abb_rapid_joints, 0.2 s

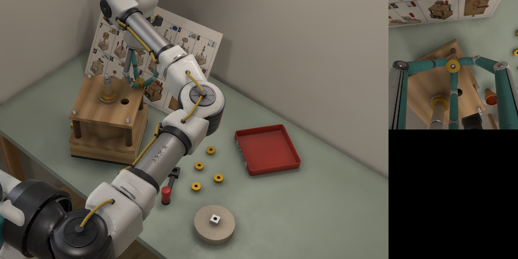R joints 102 7 -83 77 94 -99 -163, 654 79 184, -1 0 -100, -59 -81 0, 22, tips 0 -19 199, 16 9 199, -12 9 198. Torso joints 257. Camera -316 -581 1272, 61 29 -74, 50 -86 7
MoveAbsJ [102.2,7.3,-83.0,77.2,93.5,-98.6,-163.4], vmax, fine, tool0;
g_MoveTo 22.1;
Set_thumb [0.0,-18.9,198.5];
Set_index [16.1,8.8,198.9];
Set_middle [-12.0,9.1,198.2];
Set_torso [257.0];

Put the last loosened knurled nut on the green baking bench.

MoveAbsJ [102.2,7.3,-82.9,77.0,93.6,-98.7,-163.4], vmax, fine, tool0;
g_MoveTo 7.5;
Set_thumb [0.0,-11.0,196.5];
Set_index [6.7,0.0,194.9];
Set_middle [-3.9,4.0,195.6];
